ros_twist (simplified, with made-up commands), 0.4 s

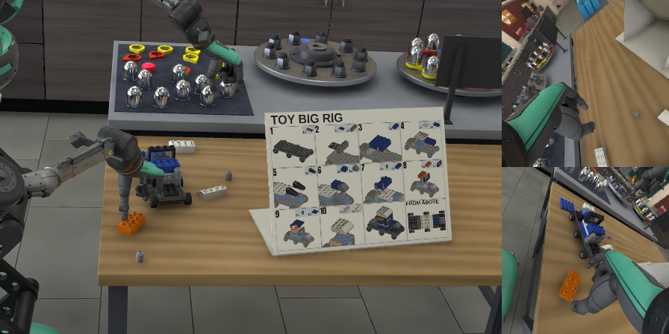R 369 -90 59, 1 0 -100, 49 87 1, 51, tips 15 2 124, 15 91 125, 6 44 74, -10 40 66, -21 39 59. L 579 218 196, -1 0 -100, -98 -21 1, 15, tips 15 -26 125, 15 -67 125, 6 -44 75, -10 -40 66, -22 -39 60. Base. Camera 350 -1650 969, 15 88 -46, 99 -12 8

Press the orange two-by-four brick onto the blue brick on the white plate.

right_twist: {linear: {x: -0.019, y: 0.005, z: -0.040}, angular: {x: -0.02, y: 0.01, z: 0.02}}
right_gripper: {position: 0.051}
right_thumb: {thumb_x: 0.000, thumb_y: 0.000, thumb_z: 0.000}
right_index: {index_x: 0.000, index_y: 0.000, index_z: 0.000}
right_middle: {middle_x: 0.000, middle_y: 0.000, middle_z: 0.000}
right_ring: {ring_x: 0.000, ring_y: 0.000, ring_z: 0.000}
right_little: {little_x: 0.000, little_y: 0.000, little_z: 0.000}
left_twist: {linear: {x: 0.000, y: 0.000, z: 0.000}, angular: {x: 0.00, y: 0.00, z: 0.00}}
left_gripper: {position: 0.014}
left_thumb: {thumb_x: 0.000, thumb_y: 0.000, thumb_z: 0.000}
left_index: {index_x: 0.000, index_y: 0.000, index_z: 0.000}
left_middle: {middle_x: 0.000, middle_y: 0.000, middle_z: 0.000}
left_ring: {ring_x: 0.000, ring_y: 0.000, ring_z: 0.000}
left_little: {little_x: 0.000, little_y: 0.000, little_z: 0.000}
cmd_vel: {linear: {x: 0.000, y: 0.000}, angular: {z: 0.000}}
